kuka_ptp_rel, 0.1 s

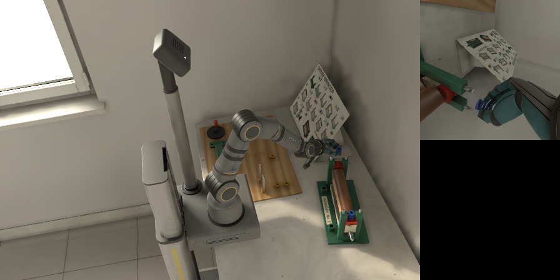R joints -19 20 -5 121 -36 -27 -43, 560 161 963, 82 -16 -55, 18 98 -3, 16, tips 14 25 104, 17 54 105, 3 53 105. Torso joints 541. Base. Camera 13 -1085 2283, 2 74 -67, 98 -13 -12

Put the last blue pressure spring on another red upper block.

GRIP(1.1)
